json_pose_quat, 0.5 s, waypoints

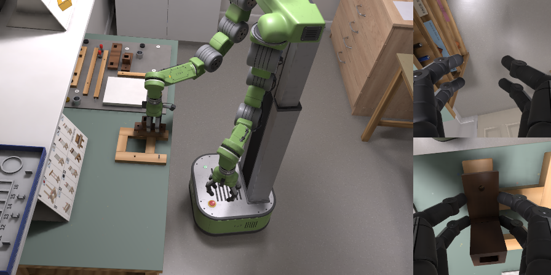R 466 82 70, 0 6 -100, 22 97 5, 38, tips 18 -26 146, 18 28 146, -18 30 146, -18 -24 146. L 241 502 140, -1 0 -100, -88 47 1, 50, tips 18 33 146, 18 -33 147, -18 -33 147, -18 33 147. Base. Camera 586 1429 1579, -17 -63 -76, -98 15 10
{"right": {"position": [0.466, 0.082, 0.070], "rotation": [0.004, -0.110, -0.994, -0.028], "gripper": 0.038, "thumb": [0.018, -0.026, 0.146], "index": [0.018, 0.028, 0.146], "middle": [-0.018, 0.030, 0.146], "ring": [-0.018, -0.024, 0.146]}, "left": {"position": [0.241, 0.502, 0.140], "rotation": [0.004, 0.516, -0.857, -0.002], "gripper": 0.050, "thumb": [0.018, 0.033, 0.146], "index": [0.018, -0.033, 0.147], "middle": [-0.018, -0.033, 0.147], "ring": [-0.018, 0.033, 0.147]}, "base": [0.000, 0.000, 0.000]}

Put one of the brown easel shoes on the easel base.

{"right": {"position": [0.466, 0.081, 0.061], "rotation": [0.000, -0.110, -0.994, -0.028], "gripper": 0.023, "thumb": [0.018, -0.002, 0.136], "index": [0.018, -0.009, 0.131], "middle": [-0.018, -0.002, 0.134], "ring": [-0.018, 0.010, 0.130]}, "left": {"thumb": [0.018, 0.034, 0.146], "index": [0.018, -0.034, 0.147], "middle": [-0.018, -0.034, 0.147], "ring": [-0.018, 0.034, 0.147]}}
